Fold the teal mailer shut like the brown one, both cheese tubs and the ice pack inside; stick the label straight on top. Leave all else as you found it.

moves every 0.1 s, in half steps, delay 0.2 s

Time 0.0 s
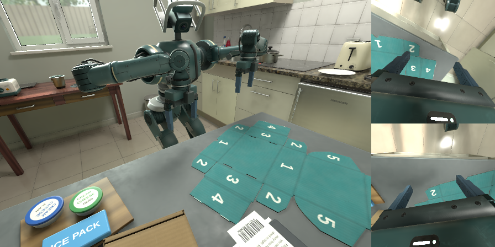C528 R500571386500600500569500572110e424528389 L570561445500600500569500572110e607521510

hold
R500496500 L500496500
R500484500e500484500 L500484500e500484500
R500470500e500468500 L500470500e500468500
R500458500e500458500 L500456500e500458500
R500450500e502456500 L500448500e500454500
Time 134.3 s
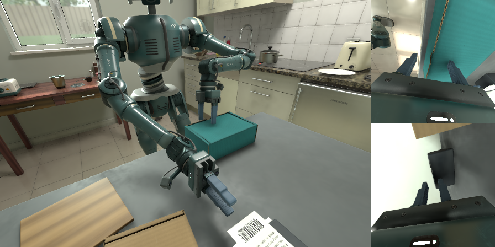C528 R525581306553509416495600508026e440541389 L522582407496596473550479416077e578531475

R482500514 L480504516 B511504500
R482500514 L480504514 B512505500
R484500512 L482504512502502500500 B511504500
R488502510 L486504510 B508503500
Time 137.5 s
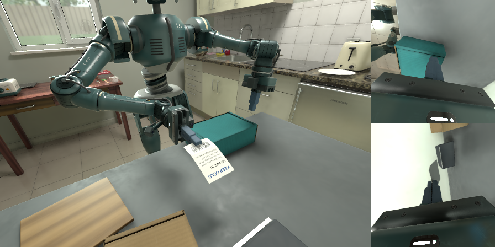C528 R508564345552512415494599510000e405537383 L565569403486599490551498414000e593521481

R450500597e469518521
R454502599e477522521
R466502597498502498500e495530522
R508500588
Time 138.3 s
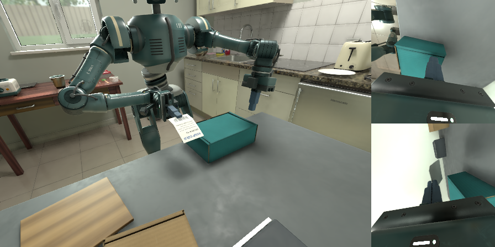C528 R501564384551509415495600508000e412553392 L565569403487599490551498414000e593521481

R593504556e609534535
R593516554498500498500e601530544
R583526550e587524548
R551520531
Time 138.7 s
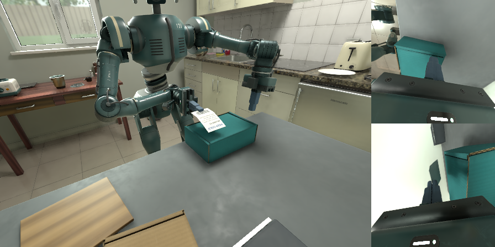C528 R522565397551508414496600507000e436561399 L565569403487599490551498414000e593521481

hold
R500502500
hold
R500502500502500502500 L494500496
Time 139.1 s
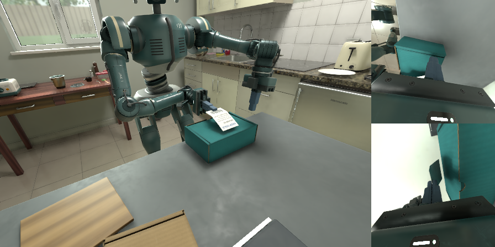C528 R531568402551507414497600506000e443563403 L565569403487599490551498414000e593521481

R500514500510500506500 L466502479
R500526500518500510500 L435504458
R498532498522500513500 L419506448e466500435
R498530500520500510500 L419506448
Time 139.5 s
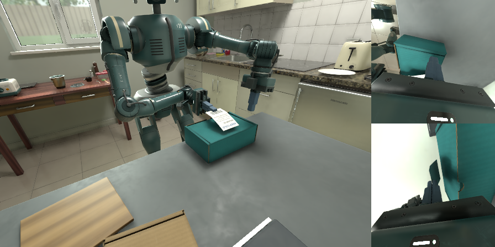C528 R531570402550513415493599511000e442563404 L560569400486599490551498414000e590522475

R498518500512500506500 L423514452
R500508500 L429526456
L455536471
L482540488
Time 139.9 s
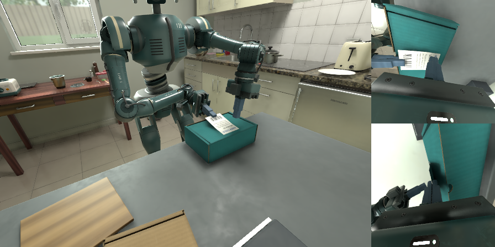C528 R530575402549526417487597522000e441564404 L543572389487599490551498414000e581523461

L498534498
R500498500500500500512 L500524500
L500512502
hold
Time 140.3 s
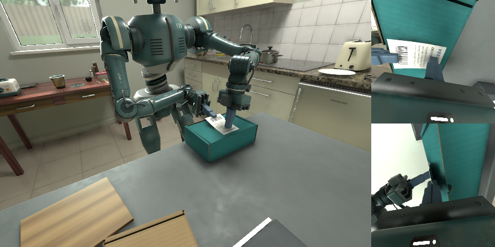C528 R531575402549526417487597522001e442564404 L539579386487599490551498414000e578527460

hold
R498500502
R492496514 L500508500
R483492528
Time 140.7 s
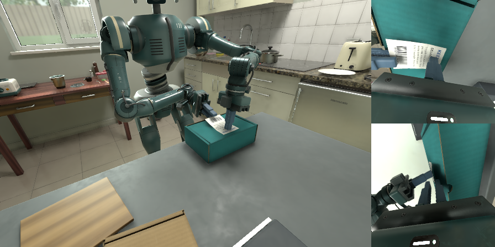C528 R531575402549526417487597522012e441564404 L539579386487599489551497414000e578527460

R481490534
R477488529e490514518 L500504502500500500528
R456482499e452518511 L498486506
R433476466500500500540e422504488 L492466514
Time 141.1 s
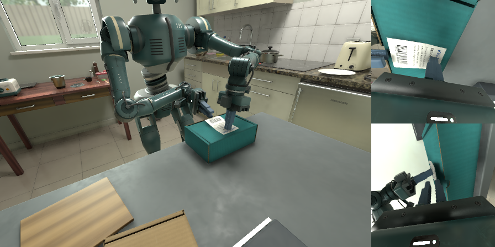C528 R527573408549526417487597522012e440566407 L539579386487599489551497414000e578527460

R421472454500500500540 L475468539
R421470454500500500540 L463490563
R423472452500500500540 L471514555
R423472452500502500536 L481528532
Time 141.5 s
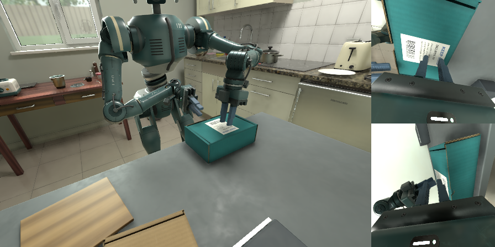C528 R512568402549526417487597523030e422564402 L535575392487599489551497414028e582526464

R423472452e413450468 L492530512
R429474456e415446472 L500524504
R455482473498500500500e444464485 L502516500
L500506500500500500540
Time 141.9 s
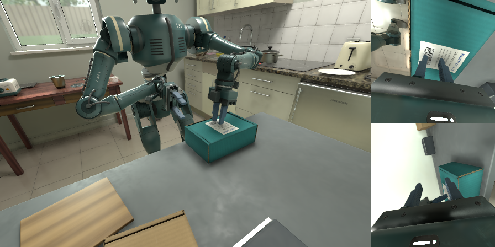C528 R496562391549526417487596523066e403554396 L532580398487599489551497414028e582529466

L504468502502500500540e506478496
L510424508502500500537e516458498
L532408521
L553426539
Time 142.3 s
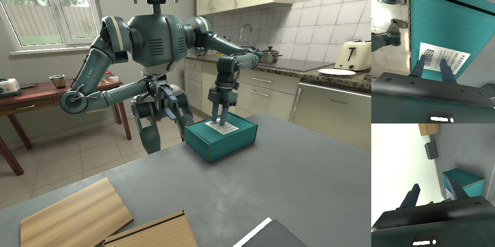C528 R492560389549526417487597522070e401553395 L532575399487599490551498414047e584525466

L573446552
L581460560
L585468562
L579472556
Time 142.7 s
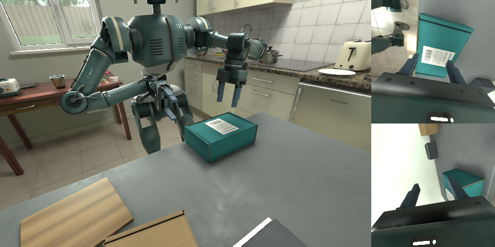C528 R492560389549526417487597522070e401553395 L545560408487599490551497414070e593519479

L549482535
hold
hold
hold
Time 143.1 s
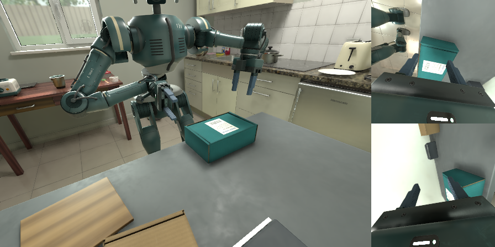C528 R492560389549525417487597522070e401553395 L558555418487599489551498414070e597517490

hold
hold
L500500500
hold
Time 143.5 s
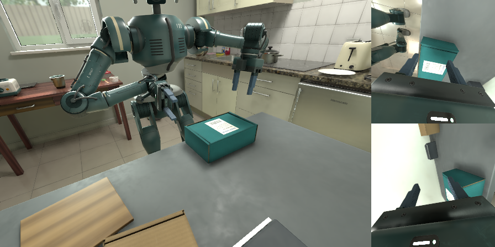C528 R492560389549526417487597522070e401553395 L558555417487599490551498414070e597517490

hold
hold
hold
hold
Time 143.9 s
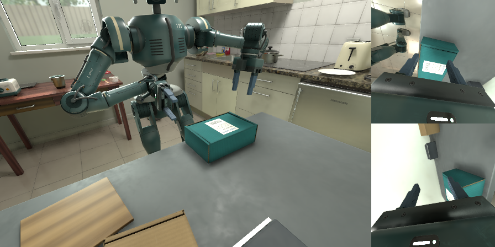C528 R492560389549526417487597522070e401553395 L558555417487599490551498414070e597517490

hold
hold
hold
hold
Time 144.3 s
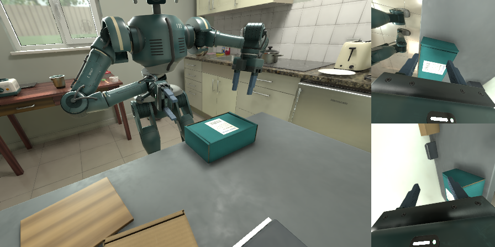C528 R492560389549526417487597522070e401553395 L558555417487599490551498414070e597517490

done
